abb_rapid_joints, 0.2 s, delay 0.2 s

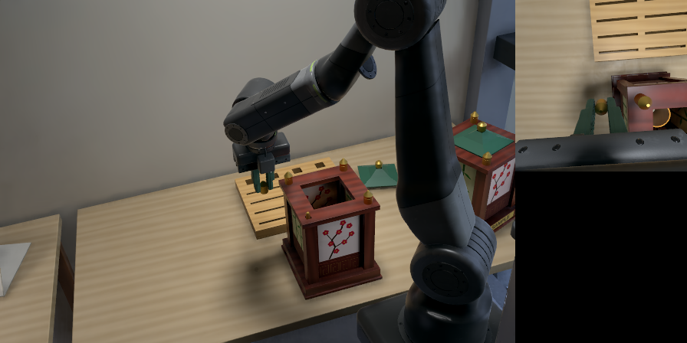R joints -42 21 101 -9 50 50, 434 216 223, 18 -1 -98, -5 -100 0, 17. Torso joints 450. Camera -479 452 899, 80 -20 -56, -31 -95 -10
MoveAbsJ [-42.3,21.3,101.1,-9.3,50.5,50.5], vmax, fine, tool0;
g_MoveTo 17.1;
Set_torso [450.0];

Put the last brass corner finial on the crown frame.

MoveAbsJ [-49.9,6.4,112.5,-9.7,55.7,58.3], vmax, fine, tool0;
g_MoveTo 1.3;
